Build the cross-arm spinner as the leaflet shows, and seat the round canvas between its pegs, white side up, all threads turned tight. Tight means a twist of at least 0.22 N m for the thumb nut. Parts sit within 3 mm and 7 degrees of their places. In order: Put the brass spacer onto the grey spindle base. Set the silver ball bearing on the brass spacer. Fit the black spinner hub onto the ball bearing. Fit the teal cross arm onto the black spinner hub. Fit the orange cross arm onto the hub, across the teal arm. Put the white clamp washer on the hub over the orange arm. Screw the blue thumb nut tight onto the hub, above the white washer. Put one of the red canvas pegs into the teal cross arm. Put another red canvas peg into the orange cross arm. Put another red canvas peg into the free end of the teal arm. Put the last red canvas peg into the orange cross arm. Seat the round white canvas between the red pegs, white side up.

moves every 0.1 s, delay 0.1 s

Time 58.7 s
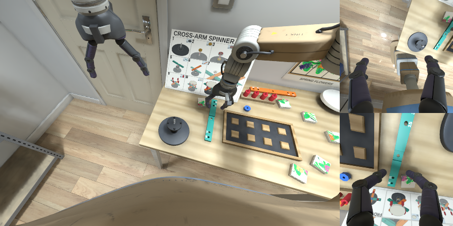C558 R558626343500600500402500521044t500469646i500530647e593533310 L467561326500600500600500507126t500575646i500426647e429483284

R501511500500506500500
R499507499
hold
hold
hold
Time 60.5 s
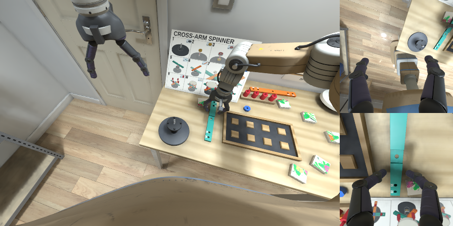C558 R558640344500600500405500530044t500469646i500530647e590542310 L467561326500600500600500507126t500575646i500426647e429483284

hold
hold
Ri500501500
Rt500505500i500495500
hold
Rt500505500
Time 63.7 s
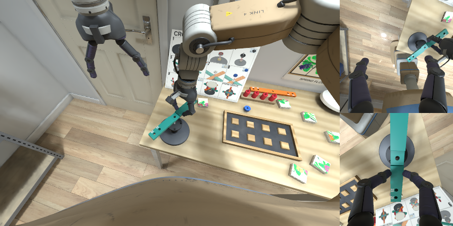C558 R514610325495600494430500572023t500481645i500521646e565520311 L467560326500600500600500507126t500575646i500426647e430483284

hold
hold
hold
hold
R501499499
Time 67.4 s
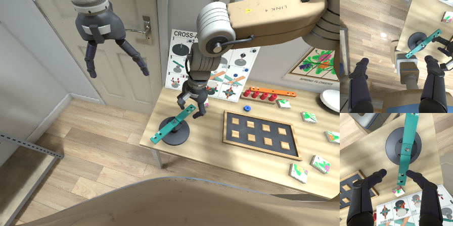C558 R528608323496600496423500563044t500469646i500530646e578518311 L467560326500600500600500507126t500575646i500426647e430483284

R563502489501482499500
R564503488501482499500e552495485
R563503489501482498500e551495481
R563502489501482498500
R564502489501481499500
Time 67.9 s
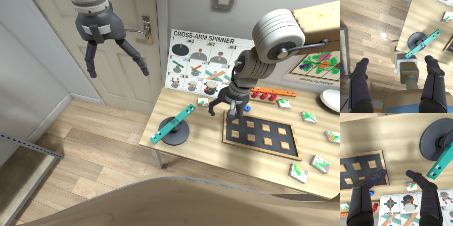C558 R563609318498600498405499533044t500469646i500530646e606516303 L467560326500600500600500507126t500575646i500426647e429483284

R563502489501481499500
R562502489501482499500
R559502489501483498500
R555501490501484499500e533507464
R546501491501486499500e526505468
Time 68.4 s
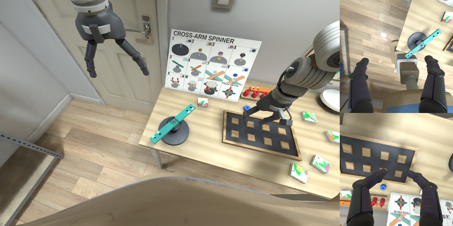C558 R591611313499600499400499505044t500469646i500530646e629520283 L467560326500600500600500507126t500575646i500426647e429483284

R535500494501490499500
R524500495501493499500
R515499497501496499500
R506499498500498499500
hold
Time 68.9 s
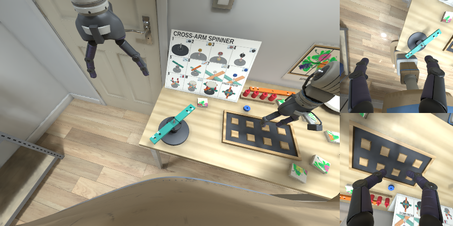C558 R603612312499600500400499494044t500469646i500530646e636522275 L467561326500600500600500507126t500575646i500426647e429483284

hold
R499498499
hold
hold
R498497499
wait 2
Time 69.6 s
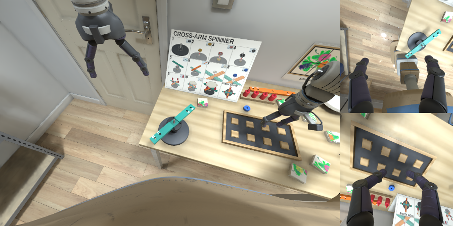C558 R603612312500600500400500494044t500469646i500530646e635522275 L467560326500600500600500507126t500575646i500426647e429483284

hold
B500498503
B499494513
B497487528
B496481542
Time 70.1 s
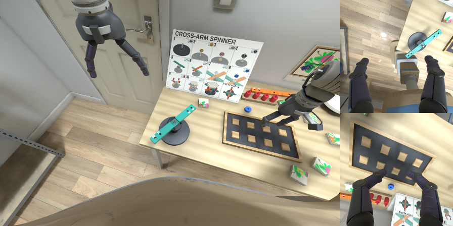C558 R603612312500600500400500494044t500469646i500530646e636522275 L467561326500600500600500507126t500575646i500426647e430483284

B495474555
R500499499 B495470565
B494466574
B494464578
B494464578
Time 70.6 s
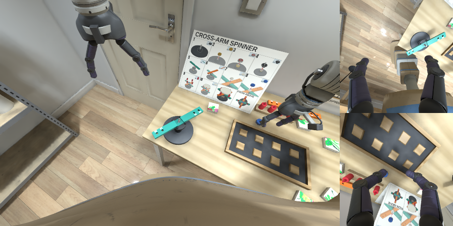C558 R603612312500600500400500494044t500469646i500530646e635522272 L467560326500600500600500507126t500575646i500426647e429483286

B494466574
B494467570
B494471562
B496477549
B497483536
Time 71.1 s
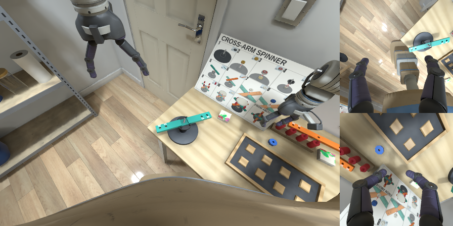C558 R602612312500600500400500494044t500469646i500530646e635522276 L467560326500600500600500507126t500575646i500426647e428483284

B498490521
hold
hold
hold
hold
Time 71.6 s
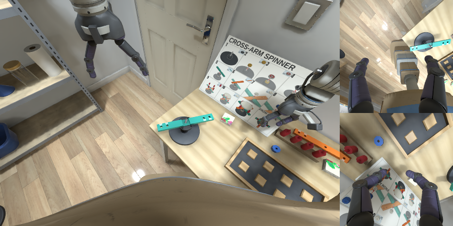C558 R603612312500600500400500494044t500469646i500530646e635522275 L467561326500600500600500507126t500575646i500426647e429483284

hold
R507494499500499500500
R516489499
R530485499501497500500
R544483499501495500500
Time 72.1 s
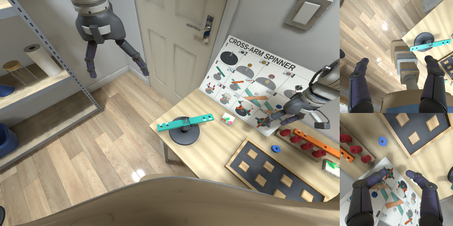C558 R609609312500600500400500492044t500469646i500530646e638523270 L467560326500600500600500507126t500575646i500426647e429483284

R556487501501491500500
R561495503501489499500e506505484
R564506505500486498500e502500494
R563515506500484498500
R562521503500482498500
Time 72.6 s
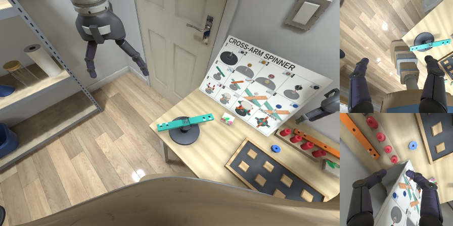C558 R643610314498600500405498468044t500469646i500530646e641526263 L467560326500600500600500507126t500575646i500426647e429483284

R561524497500479498500e498510511
R554525486500474498500e500516506
R548527476501470498500e502519498
R536525475501473498500e502516495
R528523477501478498500e502513497
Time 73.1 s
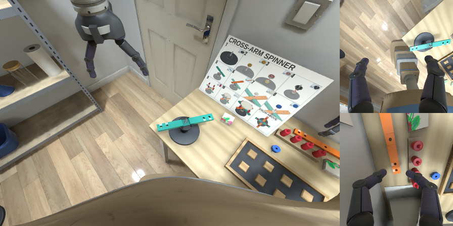C558 R667624306499600500428499431044t500469646i500530646e641532264 L466560326500600500600500507126t500575646i500426647e428483284

R514519487501487499500e499511501
R506516493500494499500
R500509498
hold
hold
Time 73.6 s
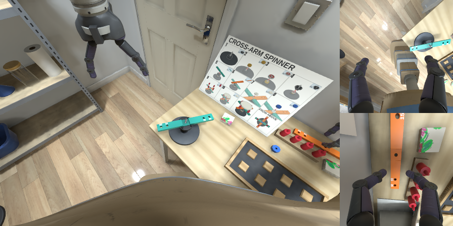C558 R670630304500600500434500425044t500469646i500530646e641536264 L466561326500600500600500507126t500575646i500426647e428483284

hold
hold
hold
R498498499
hold
hold
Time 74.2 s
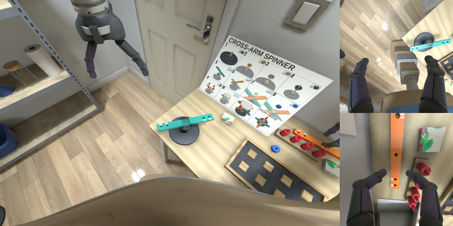C558 R669630304500600500434500425044t500469646i500530646e641536264 L466561326500600500600500507126t500575646i500426647e428483284

hold
R499505499
R499512499501500500500
R498517499
R498518500
R499516500
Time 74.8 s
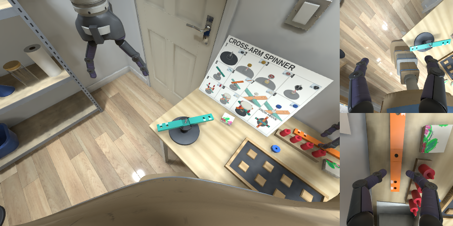C558 R669636304500600500434500425044t500469646i500530646e640539266 L466561326500600500600500507126t500575646i500426647e428483284

R499513499
R499506499
R499501498
hold
hold
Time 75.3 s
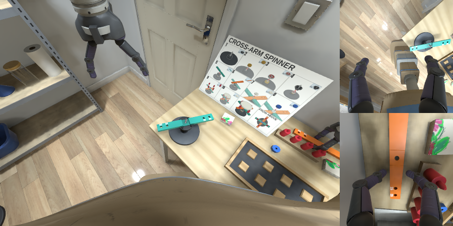C558 R669641304500600500434500425044t500469646i500530646e639540267 L466561326500600500600500507126t500575646i500426647e428483284

R499498499t500506500i500496501
hold
Ri500495500
Rt500506500i500494500
Rt500506500i500494500
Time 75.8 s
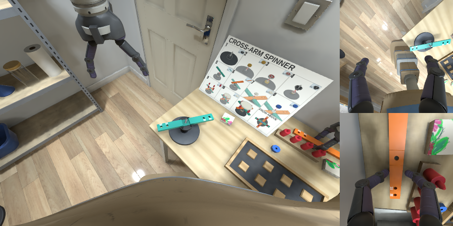C558 R670641304500600500434500425034t500476646i500526647e639540268 L467561326500600500600500507126t500575646i500426647e429483284

Rt500506500i500494500
Rt500506500i500494500
Rt500506498i500490497
Rt500519492i500471488
Rt500530483i500456474
R499497499t500533481i500452470
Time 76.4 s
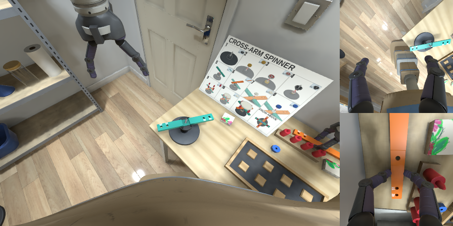C558 R670641304500600500434500425024t500482646i500523647e639541268 L467561326500600500600500507126t500575646i500426647e429483284

R498490499t500533481i500452470
R498480499
R499466498t500532482
R499457498
R498455498
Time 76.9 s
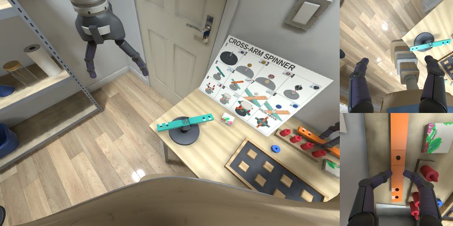C558 R670632304500600501434501425023t500483645i500522646e641536263 L466561326500600500600500507126t500575646i500426647e428483284

R498459499
R498469499
R498478499
R499487498
hold
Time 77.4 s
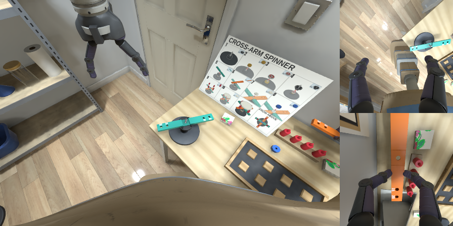C558 R669616304500600501434501425023t500483645i500522646e642533260 L466561326500600500600500507126t500575646i500426647e428483284

hold
R498498499
R498498499
B499504491
B498510475
B496517458
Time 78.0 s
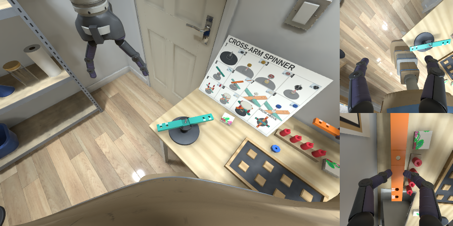C558 R669616304500600500434500425023t500483645i500522646e641533260 L466561326500600500600500507126t500575646i500426647e428483284

B495522444
B494525435
B494527431
B494527432
B495525437
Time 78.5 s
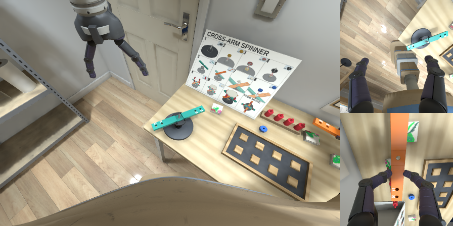C558 R669616304500600500434500425023t500483645i500522646e642533261 L466561326500600500600500507126t500575646i500426647e428483284

B496519452
B497513467
B498505485
hold
hold
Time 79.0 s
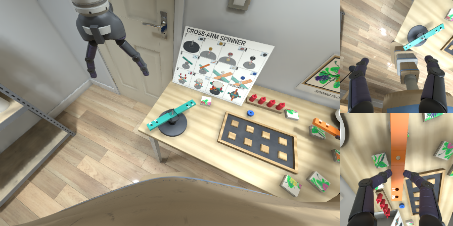C558 R670616304500600501434500425023t500483645i500522646e642533261 L467561326500600500600500507126t500575646i500426647e430483285

hold
hold
hold
hold
hold
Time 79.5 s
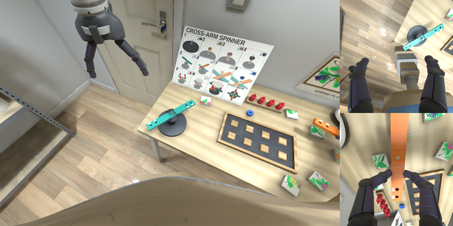C558 R669616304500600501434500425023t500483645i500522646e642533261 L466561326500600500600500507126t500575646i500426647e428483284

R492493503500495500500
R483488508500489500500
R471481514500481499500
R461475520500475499500
R454470524499470499500
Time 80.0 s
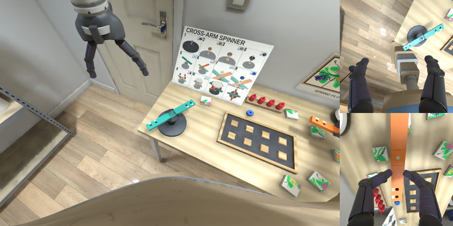C558 R661611309500600501450501414023t500483645i500522646e642530261 L466561326500600500600500507126t500575646i500426647e428483284

R449466526499466499500
R445466526499463500500
R442469525499462500500
R440475522500461500500e482474525
R436479519500458500500e480476525
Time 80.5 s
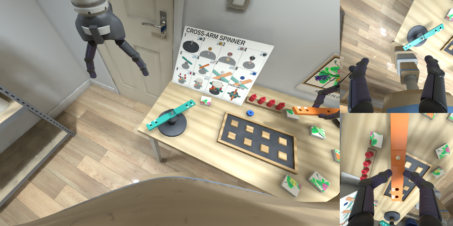C558 R635596322502600500509500400023t500483645i500522646e635516272 L467561326500600500600500507126t500575646i500426647e429483284

R434485514500457500500e479480525
R433490511500457500500e478483525
R432495506501456500500e477485524
R432498502501456500500
R432499497501455501500
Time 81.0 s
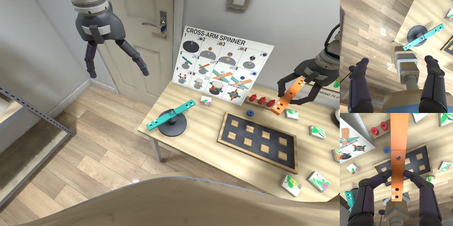C558 R603591329504600503575499434023t500483645i500522646e624506283 L467561326500600500600500507126t500575646i500426647e429483284

R433499493500455501500
R436499488500456501500
R436499484501456501500
R435500482501457502500e467491520
R433502481501459502500e461491521
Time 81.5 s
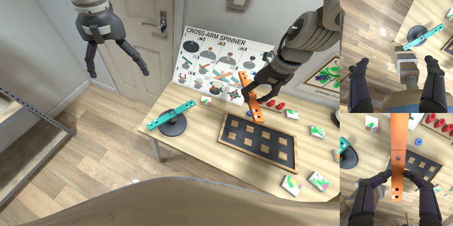C558 R567591323500600506599499514023t500483645i500522646e610501294 L467561326500600500600500507126t500575646i500426647e429483284

R433506485500466501500
R430511489500473501500
R430515496500483502500
R432517501500490502500
R435519504
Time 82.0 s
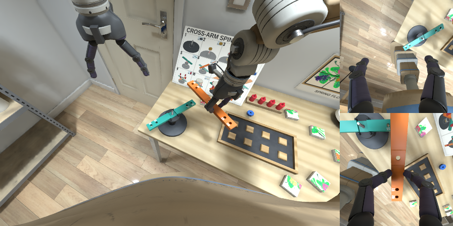C558 R537597319498600506585499552023t500483645i500522646e582502306 L467561326500600500600500507126t500575646i500426647e430483284

R439520506
R447520505e448518505
R457519504
R475517502
R489516501
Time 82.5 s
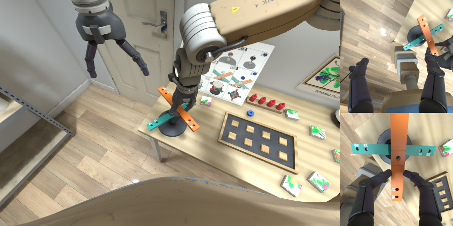C558 R510608322498600505584499554023t500483645i500522646e559511308 L467560326500600500600500507126t500575646i500426647e430483284

R498510500
hold
hold
hold
hold
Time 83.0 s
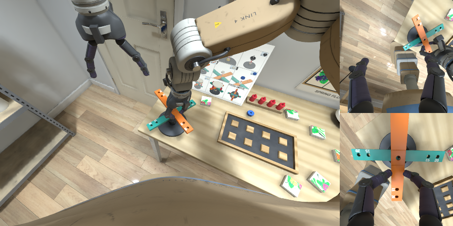C558 R510611322497600505584500554023t500483645i500522646e558513309 L467560326500600500600500507126t500575646i500426647e430483284

hold
R501499499
R502500499
hold
hold
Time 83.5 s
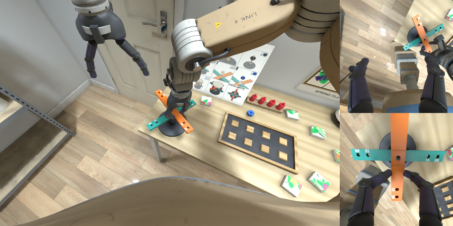C558 R510611322497600505584500554023t500483645i500522646e558513309 L467560326500600500600500507126t500575646i500426647e430483284

R501498499
hold
R501499499
R501500499
R501503499
R501506499
R501509499
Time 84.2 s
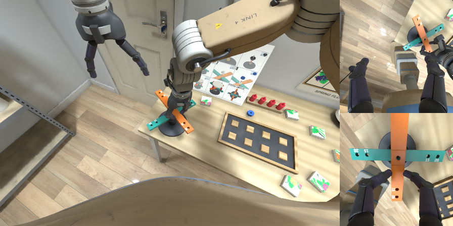C558 R510613322497600505584500554023t500483645i500522646e558514309 L467560326500600500600500507126t500575646i500426647e430483284

R500510499500500500500
R500511498
R500509498
R501507498
R501505499
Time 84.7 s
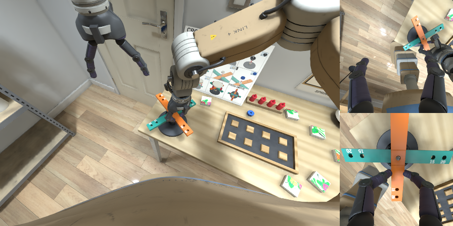C558 R510618322497600505584500554023t500483645i500522646e557518310 L467560326500600500600500507126t500575646i500426647e430483284

R501504499
R500503499
R500503499
hold
hold
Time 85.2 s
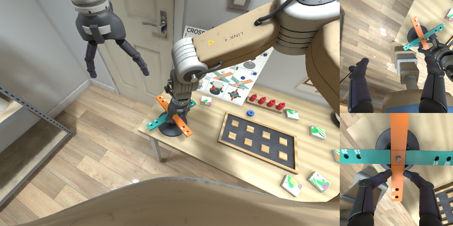C558 R510621322497600505584500554023t500483645i500522646e557520310 L467560326500600500600500507126t500575646i500426647e430483284

hold
Rt500528487i500454472
Rt500513497i500468488
Rt500486506i500503504
Rt500458505i500536505
Rt500454501i500545502
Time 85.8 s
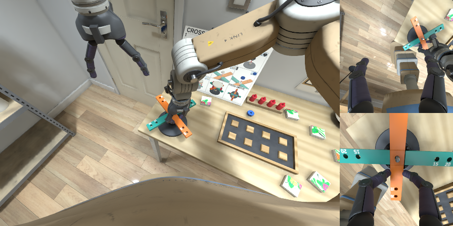C558 R510621322497600505584500554029t500476649i500521648e557520310 L467560326500600500600500507126t500575646i500426647e430483284

Rt500463497i500544498
Rt500479494i500528494
Rt500488496
hold
Rt500496499
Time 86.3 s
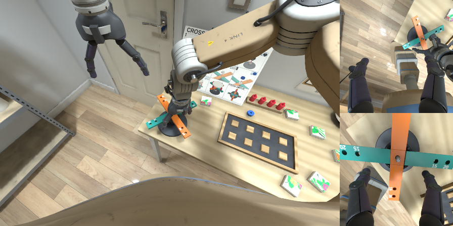C558 R510621322497600505584500554126t500427647i500572647e557520310 L467560326500600500600500507126t500575646i500426647e430483284

Rt500498499
R500495499t500510500i500491500
R500487499t500513500i500488500
R503476499t500512500i500489500
R509466499500502500500t500509499i500490499
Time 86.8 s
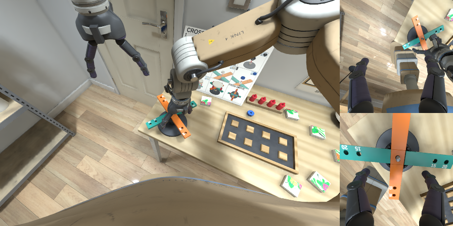C558 R511616322497600505584500554110t500436646i500563647e558517310 L467560326500600500600500507126t500575646i500426647e430483284

R520468500500505500500t500507500i500489500
R538485501499510499500t500506500i500489500
R553503502499514499500t500506500i500488500
R563512503499517499500t500506500i500488497
R567514503499518500500t500507500i500488493
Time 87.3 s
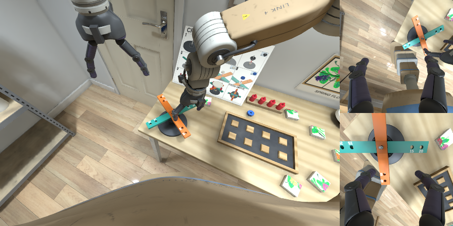C558 R527610323498600505592500540086t500446646i500548647e577512310 L467560326500600500600500507126t500575646i500426647e430483284

R568514502499518500500t500508500i500488487
R565514502499517499500t500508498i500488486e551509490
R565514502499517499500t500508495i500490490
R566513503499517499500t500508492i500497496e553517481
R565513503499517500500t500509489i500497499e552524477
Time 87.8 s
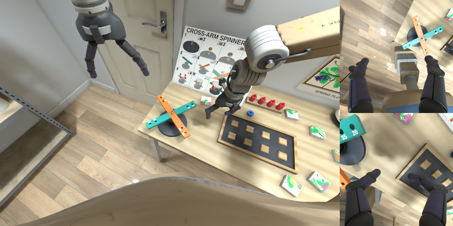C558 R561618325499600504600500510055t500458643i500530631e606519304 L467561326500600500600500507126t500575646i500426647e429483284

R566514503499518499500t500512489e546523475
R567513503499518499500t500510492
R565513503499517499500t500506501i500492498e533519474
R564513503500517500500t500493505i500499500
R564513502500517499500t500497500
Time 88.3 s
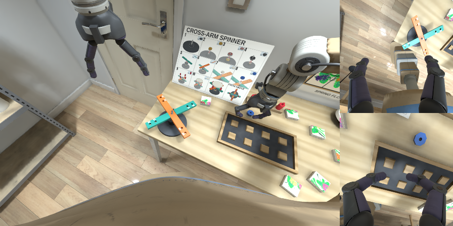C558 R595626327500600501598500479038t500471633i500525630e626529289 L467560326500600500600500507126t500575646i500426647e429483284

R563512503500517499500t500500496
R560512503499516500500t500505495i500502500
R551510502500514500500
R540507501500511499500
R528504501500508499500
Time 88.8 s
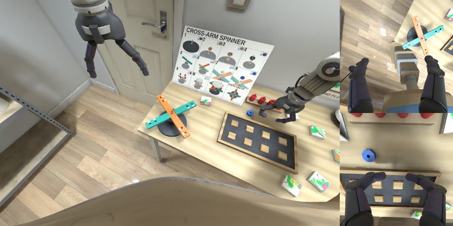C558 R625633329499600500588501453040t500471631i500527631e631533283 L467560326500600500600500507126t500575646i500426647e429483284

R518502501500505499500
hold
hold
R499498498
hold
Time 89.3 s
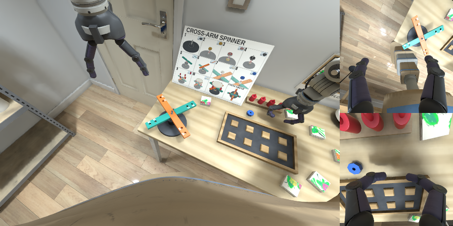C558 R632634329500600500585500448040t500471630i500527631e631534283 L467560326500600500600500507126t500575646i500426647e429483284

B500500498
B499498489
B498496475
B496494459
B495492446
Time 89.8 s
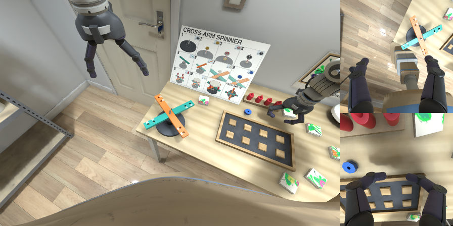C558 R632634329500600500585500448040t500471630i500527631e633534280 L467561326500600500600500507126t500575646i500426647e431483285

B494490435
B493489428
B493489423
B493489423
B493489425
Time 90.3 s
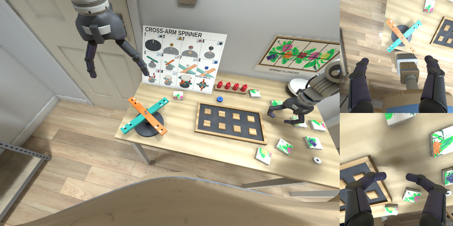C558 R632634329500600500585500448040t500471630i500527631e633534279 L467560326500600500600500507126t500575646i500426647e431483286

B493490430
B494491440
B496493450
B497495465
B498497480
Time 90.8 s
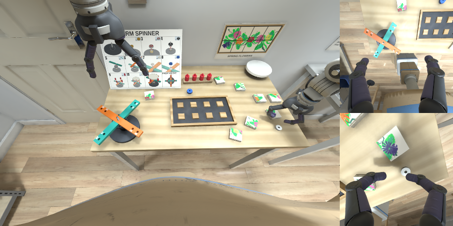C558 R631634329500600500585500448040t500471630i500528631e631534282 L466560326500600500600500507126t500575646i500426647e429483285

hold
hold
R499498499
hold
hold
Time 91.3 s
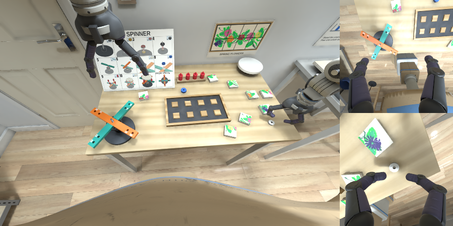C558 R632634329500600500585500448040t500471630i500528631e631534283 L467561326500600500600500507126t500575646i500426647e429483284

hold
hold
hold
R497505500
R496512500
R496518500
